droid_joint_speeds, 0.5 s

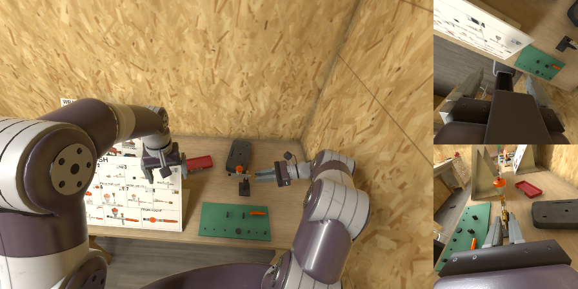R joints 38 53 46 47 -121 -86 -149, 473 -272 108, 23 91 -35, 97 -25 0, 17. L joints -19 15 5 107 0 54 19, 407 71 291, 0 0 -100, 0 -100 0, 94. Torso joints 793. Base. Camera 22 -16 810, 68 -12 -72, -17 -99 0

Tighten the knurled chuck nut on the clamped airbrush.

[0.03, 0.58, -0.23, -0.30, 0.29, -0.55, -0.03, 0.82, 0.00, 0.00, 0.00, 0.00, 0.00, 0.00, 0.00, 0.00, 0.000, 0.000, 0.000, 0.000]
